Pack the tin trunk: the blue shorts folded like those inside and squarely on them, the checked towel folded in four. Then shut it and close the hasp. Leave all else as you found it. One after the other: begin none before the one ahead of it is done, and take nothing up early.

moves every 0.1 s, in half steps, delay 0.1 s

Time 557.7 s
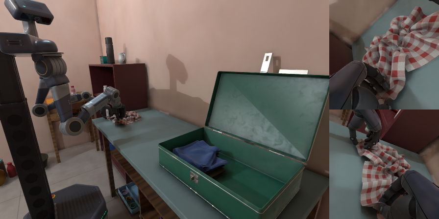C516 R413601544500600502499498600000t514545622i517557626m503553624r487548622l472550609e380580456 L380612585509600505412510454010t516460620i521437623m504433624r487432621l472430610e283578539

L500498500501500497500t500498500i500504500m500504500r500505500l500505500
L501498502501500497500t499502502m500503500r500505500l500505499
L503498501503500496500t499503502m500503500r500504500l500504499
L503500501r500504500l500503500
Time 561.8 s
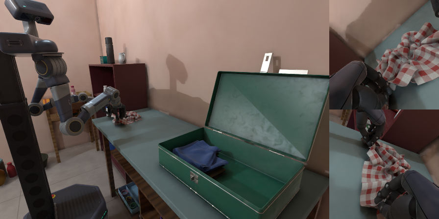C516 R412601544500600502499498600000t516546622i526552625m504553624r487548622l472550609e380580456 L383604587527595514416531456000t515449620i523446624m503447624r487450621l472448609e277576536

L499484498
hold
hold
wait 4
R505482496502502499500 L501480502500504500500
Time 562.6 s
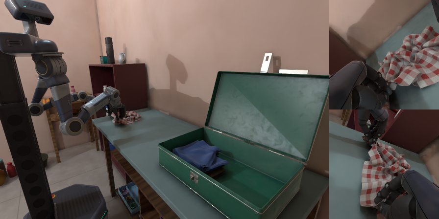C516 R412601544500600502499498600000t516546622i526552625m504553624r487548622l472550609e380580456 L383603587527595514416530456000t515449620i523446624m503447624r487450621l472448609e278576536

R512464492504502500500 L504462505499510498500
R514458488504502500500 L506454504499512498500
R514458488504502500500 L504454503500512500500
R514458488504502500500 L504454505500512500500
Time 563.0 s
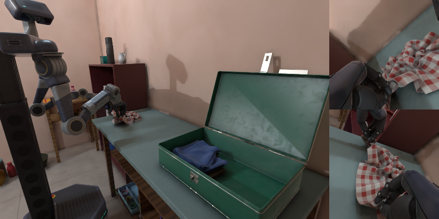C516 R415593543500600505500495600000t516546622i526552625m504553624r487548622l472550609e384579456 L384595587528595512413531462000t515449620i523446624m503447624r487450621l472448609e282578539

R514458488504502500500 L504456505500512500500
R514458488504502500500 L504456503500512500500
R513458489504502500500 L504456503500512500500
R513458489506504499500 L504456503500514500500
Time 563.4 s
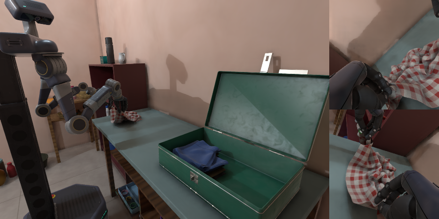C516 R419584541500600509502491600000t516546622i526552625m504553624r487548622l472550609e389577455 L386586588529595509410531470000t515449620i523446624m503447624r487450621l472448609e289580542

R514458488506504499500 L502456504500514500500
R514458488504502500500 L504454503500514500500
R514458488504502500500 L503454501500516500500
R513458489506502499500 L503456501500516500500
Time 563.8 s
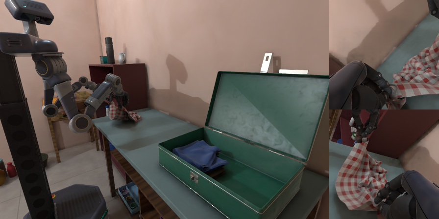C516 R423574538501599513504487599000t516546622i526552625m504553625r487548622l472550609e394575454 L387575589530595506407531482000t515449620i523446624m503447624r487450621l472448609e299582547

R513458489506502499500e526486489 L503456501500514500500
R512458488506502499500 L504454500500514500500
R512458488507504501500 L504454500500514500500
R512458488 L504456498500516500500
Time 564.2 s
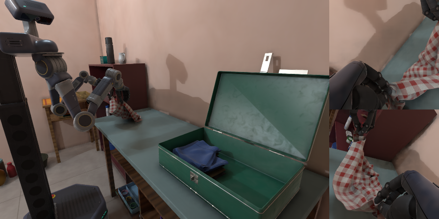C516 R425566536501598518506482598000t516546622i526553625m504553625r487548622l472550609e399572452 L388566589531595503405531491000t515449620i523446624m503447624r487450621l472448609e310582554

R513460489504502500500 L504460498500514500500
R506476495 L502474499500508500500
R499492498
hold
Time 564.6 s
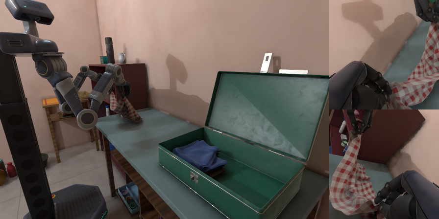C516 R428559535501598520507480598000t516546622i526553625m504553625r487548622l472550609e403570452 L389559589531595501405531499000t515449620i523446624m503447624r487450621l472448609e317580559

hold
hold
hold
hold
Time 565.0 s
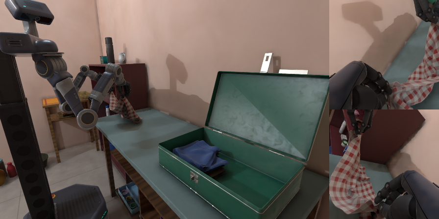C516 R428559535501598520507480598000t516546622i526553625m504553625r487548622l472550609e403570452 L389559589531595501405531499000t515449620i523446624m503447624r487450621l472448609e317580559

hold
hold
hold
hold
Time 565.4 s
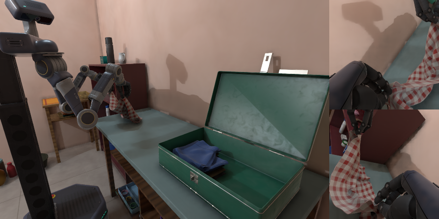C516 R428559535501598520507480598000t516546622i526553625m504553625r487548622l472550609e403570452 L389559589531595501405531499000t515449620i523446624m503447624r487450621l472448609e317580559

hold
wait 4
R508472494506502499500 L501472502500502496500
R517446489510504497500 L505446506498502492500
R520438490510504497500 L508438507500502491500
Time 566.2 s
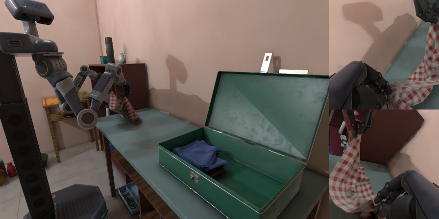C516 R429555534502597523508477597000t516546622i526553625m504553625r487548622l472550609e406568451 L389555589533594500406533499000t515449620i523446624m503447624r487450621l472448609e321579563

R518438491511504499500 L508438507501504493500
R518438491511504499500 L508436507499504494500
R518438491511504499500 L506436508498504492500
R518438491511504499500e534468492 L505438506500504491500
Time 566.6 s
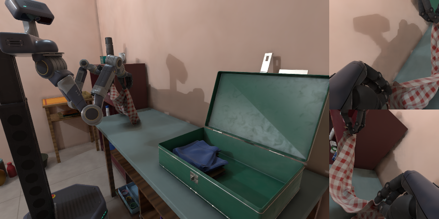C516 R434542533504595530511469595000t516546622i526553625m504553625r487548622l472550609e413562451 L392541591538592499408538501000t515449620i523446624m503447624r487450621l472448609e332573572

R518438491511504499500 L505438506500502491500
R518436491511504499500 L507438505500502491500
R516436492510504497500 L508438507500502491500e526464545
R516438492510506497500 L508438507500504491500e512462556
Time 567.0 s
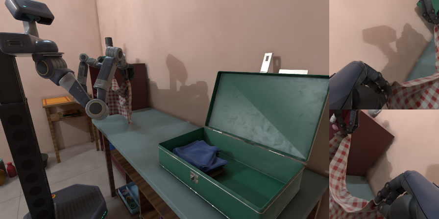C516 R439526531506592539514461591000t516546622i526553625m504553625r487548622l472550609e420555450 L394526592545589498411545504000t515449620i523446624m503447624r487450621l472448609e341565580

R516438492511506499500 L508438507498502492500e503460561
R516438492510504497500 L507438505498502492500e500460560
R514438493510504497500 L508438503500502491500e497458557
R515438495510506497500 L510436502500504491500e493456555
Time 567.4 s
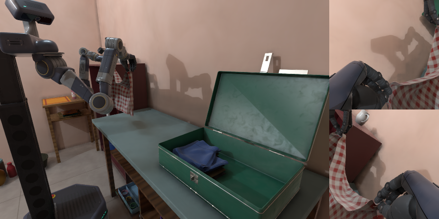C516 R443514530508589544516455588000t516546622i526553625m504553625r487548622l472550609e426547450 L397514594549587497413549505000t515449620i523446624m503447624r487450621l472448609e341556594

R514442493510506497500 L508442503498504492500e491456549
R508464494 L503464501e493474530
R501486497
L497498499
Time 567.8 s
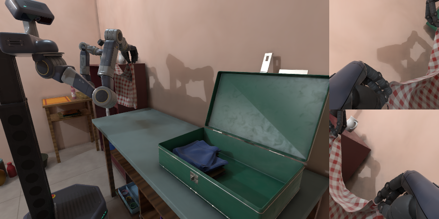C516 R446504529511587549518450585000t516546622i526553625m504553625r487548622l472550609e428542450 L399504594552585496415553506000t515449620i523446624m503447624r487450621l472448609e340550601

hold
hold
hold
hold
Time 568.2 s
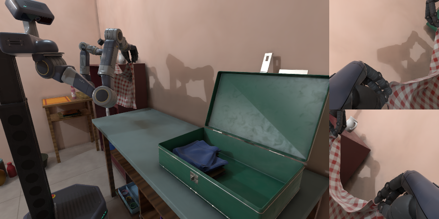C516 R446504529511587549518450585000t516546622i526553625m504553625r487548622l472550609e428542450 L399504594553585495415553506000t515449620i523446624m503447624r487450621l472448609e340550601

hold
hold
hold
hold
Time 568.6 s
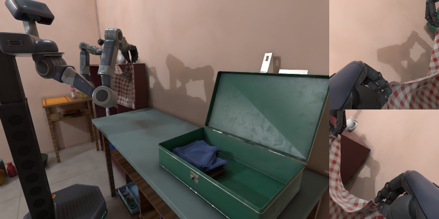C516 R446504529511587549518450585000t516546622i526553625m504553625r487548622l472550609e428543450 L399504594553585496415553506000t515449620i523446624m503447624r487450621l472448609e340550601

hold
hold
hold
hold
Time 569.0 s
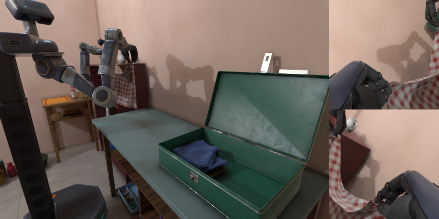C516 R446504529511587549518450585000t516546622i526553625m504553625r487548622l472550609e428543450 L399504594553585496415553506000t515449620i523446624m503447624r487450621l472448609e340550601

hold
hold
hold
B500499500
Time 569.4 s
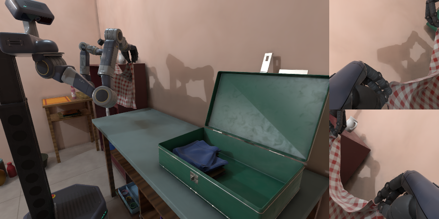C516 R446504529511587549518450585000t516546622i526553625m504553625r487548622l472550609e428543450 L399504594553585496415553506000t515449620i523446624m503447624r487450621l472448609e340550601

B501492500
B503480500
B505467500
B506457501
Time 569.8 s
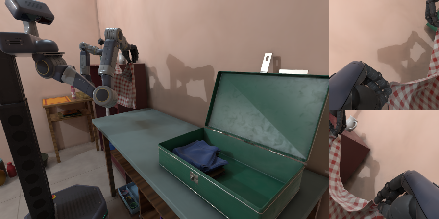C516 R448504526511587548518451585000t516546622i526553625m504553625r487548622l472550609e434543444 L401505591553585495416553506000t515449620i523446624m503447624r487450621l472448609e345550595

L507498488503500501500 B507449501
R500500496 B508443500
B508440500
B508441501
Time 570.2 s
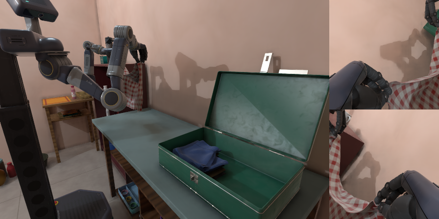C516 R466504508511587549518450585000t516546622i526553625m504553625r487548622l472550609e451543427 L419504573553585496415553506000t515449620i523446624m503447624r487450621l472448609e362550577

Rr500499500 B508445501
B507451500
R495498503500500500500 B506459500
B504469500
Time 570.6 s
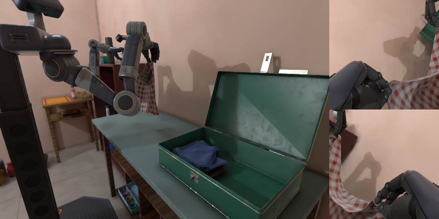C516 R482505490510587549518450585000t516546622i526553625m504553625r487547622l472550609e466543411 L435504555552585496415553506000t515449620i523446624m503447624r487450621l472448609e377550561

B503481500
B501493500
hold
hold
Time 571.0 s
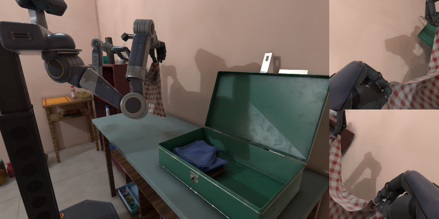C516 R487505485510587549518450585000t516546622i526553625m504553625r487547622l472550609e470542407 L440504550553585496415553506000t515449620i523446624m503447624r487450621l472448609e380550557

hold
hold
hold
hold
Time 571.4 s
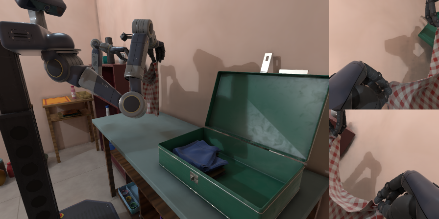C516 R486505486511587549518450585000t516547622i526553625m504553625r487547622l472550609e469543407 L439504551553585496415553506000t515449620i523446624m503447624r487450621l472448609e380550557

hold
hold
hold
hold
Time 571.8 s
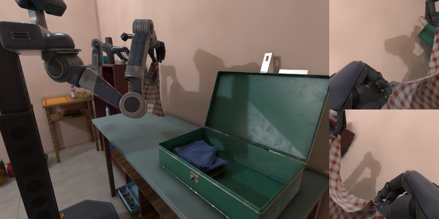C516 R486504486510587549518450585000t516547622i526553625m504553625r487547622l472550609e469543407 L439504551553585496415553506000t515449620i523446624m503447624r487450621l472448609e380550557

hold
hold
hold
hold
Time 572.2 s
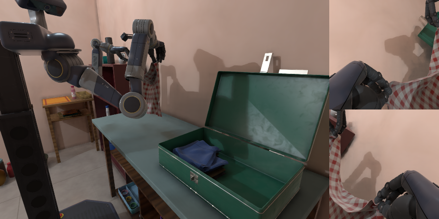C516 R486505486510587549518450585000t516547622i526553625m504553625r487547622l472550609e469543407 L439504551553585496415553506000t515449620i523446624m503447624r487450621l472448609e380550557

hold
hold
hold
hold
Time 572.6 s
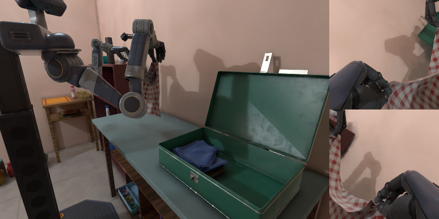C516 R486505486510587549518450585000t516547622i526553625m504553625r487547622l472550609e469543407 L439504551553585496415553506000t515449620i523446624m503447624r487450621l472448609e380550557

hold
hold
hold
hold
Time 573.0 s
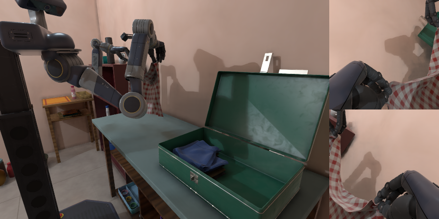C516 R486505486510587549518450585000t516547622i526553625m504553625r487547622l472550609e469543407 L439504551553585496415553506000t515449620i523446624m503447624r487450621l472448609e380550557

hold
R515506508 L512506512
R532512515 L528512524
R541516520 L534516528501502502500
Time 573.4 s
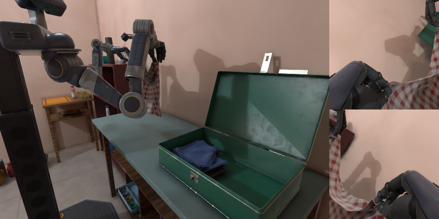C516 R489505487510587549518450585000t516547622i526553625m504553625r487547622l472550609e469543408 L441505553553585496415553506000t515449620i523446624m503447624r487450621l472448609e380551557

R541516520 L534516528
R538514519 L532514529
R537512517 L531514527500500500500t503485492
R537512517 L531514527
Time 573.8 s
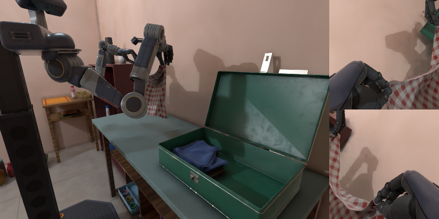C516 R498509491510587549518450585000t516547622i526553625m504553625r487547622l472550609e470543411 L449509559552586496415552507000t515449620i523446624m503447624r487450621l472448609e380551556

R537512517 L532514529500502500500
R537514517 L532514529
R538514519 L531514527
R538514519 L531514527500500500500
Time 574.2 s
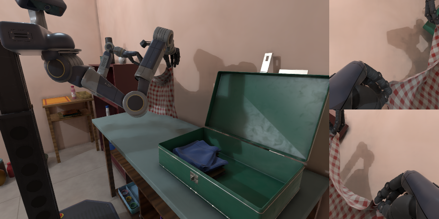C516 R507512496510587549518450585000t516547622i526553625m504553625r487547622l472550609e471543414 L457513566551586495414551508000t515449620i523446624m503447624r487450621l472448609e381551556

R538514519 L531512527
R537514517 L531512527
R537512517e507488510 L532514529500500500500
R538512519 L532514529501502502500
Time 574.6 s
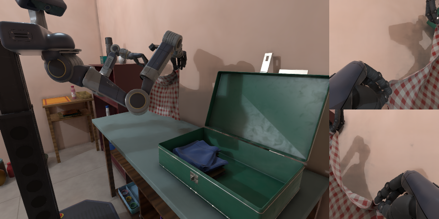C516 R516516500510587549518450585000t516547622i526553625m504553625r487547622l472550609e472541417 L464516572550586495414551508000t515449620i523446624m503447624r487450621l472448609e383549556

R535512516 L530512525
R520508510 L517506516
L502502504
hold
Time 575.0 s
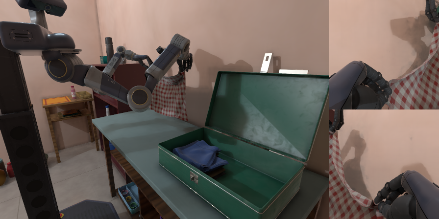C516 R523518503510587549518450585000t516547622i526553625m504553625r487547622l472550609e473539419 L470518577549587494414550509000t515449620i523446624m503447624r487450621l472448609e384547557

hold
hold
hold
hold
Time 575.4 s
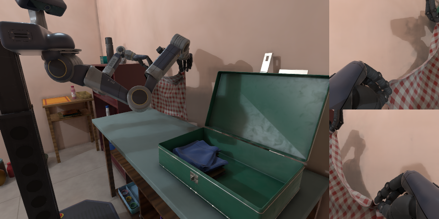C516 R523518503511587549518450585000t516547622i526553625m504553625r487547622l472550609e473539419 L470518576550587495414550509000t515449620i523446624m503447624r487450621l472448609e384547557

hold
L497498499
hold
hold
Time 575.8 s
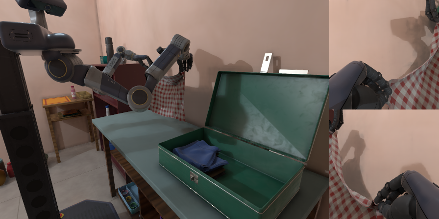C516 R523518503510587549518450585000t516547622i526553625m504553625r487547622l472550609e473539419 L470518576550587494414550509000t515449620i523446624m503447624r487450621l472448609e384547557

hold
hold
hold
hold
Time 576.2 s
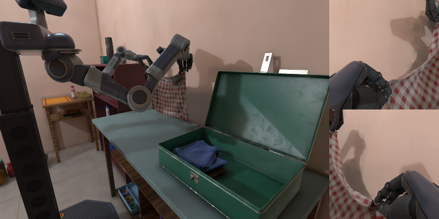C516 R523518503510587549518450585000t516547622i526553625m504553625r487547622l472550609e473539419 L470518576550587494414550509000t515449620i523446624m503447624r487450621l472448609e384547557

hold
hold
hold
hold
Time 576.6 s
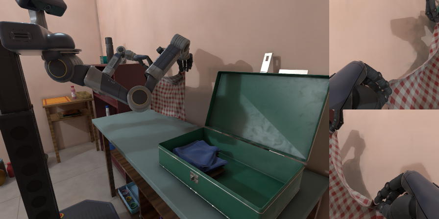C516 R523518503510587549518450585000t516547622i526553625m504553625r487547622l472550609e473539419 L470518576550587494414550509000t515449620i523446624m503447624r487450621l472448609e384547557

hold
hold
hold
hold
